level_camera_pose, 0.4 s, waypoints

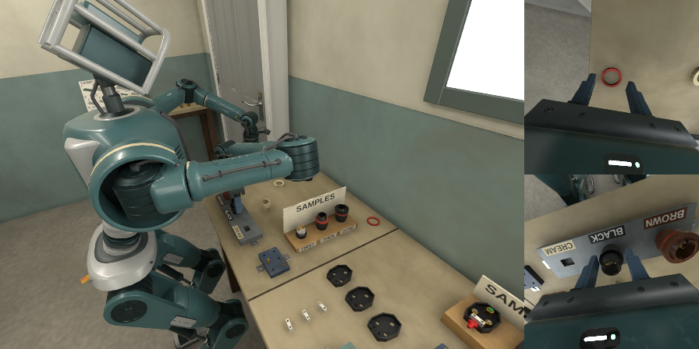R -133 548 692, 0 100 0, -39 0 92, 48. L -80 565 1012, 0 100 0, 38 0 -92, 54. Base. Camera 598, -4 53 85, 100 8 0
R467637423500600500461500592048 L480641503500600500538500408054 B500500500

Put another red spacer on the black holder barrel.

R467637423500600500405500531048
